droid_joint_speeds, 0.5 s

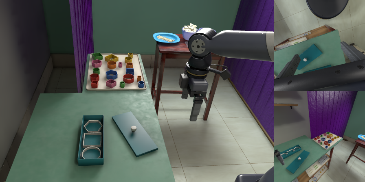R joints 37 9 93 0 78 -37, 339 -213 281, 0 0 -100, 0 100 0, 110. Torso joints 486. Base. Camera 578 405 754, -8 -83 -56, -100 6 6

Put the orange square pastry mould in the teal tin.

[0.00, 0.00, 0.00, 0.00, 0.00, 0.00, 0.00, 0.000, -0.015, -0.053, 0.133]
